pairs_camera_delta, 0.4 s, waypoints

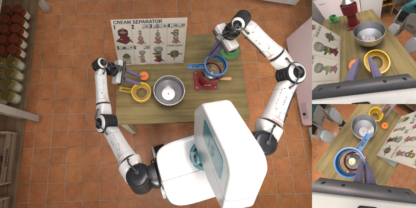R 282 -250 1077, -23 34 91, -45 -87 20, 6. L -98 -138 1220, 71 22 67, -9 97 -22, 34. Base. Camera 1979, 0 -23 -97

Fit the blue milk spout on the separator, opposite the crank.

R: position x=+0 y=+8 z=+34 rotation rx=-0.1 ry=+0.0 rz=+0.3 grip=-6 | L: position x=+0 y=+0 z=+0 rotation rx=+0.1 ry=-0.1 rz=-0.1 | base forward=+0 left=+0 turn_left=+0.0
